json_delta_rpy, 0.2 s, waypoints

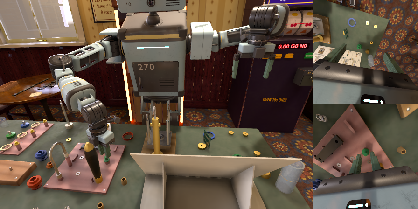R 536 -175 828, -1 0 -100, 43 90 0, 26. L 347 420 1112, 0 0 -100, 0 100 0, 110. Base. Camera 1042 137 1346, -87 -13 -47, -12 99 -5

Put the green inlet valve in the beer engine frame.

{"right": {"position": {"x": 0.8, "y": -0.6, "z": -16.8}, "rotation": {"roll": -0.2, "pitch": -0.6, "yaw": 0.0}}, "left": {"position": {"x": 0.0, "y": 0.0, "z": 0.1}}}
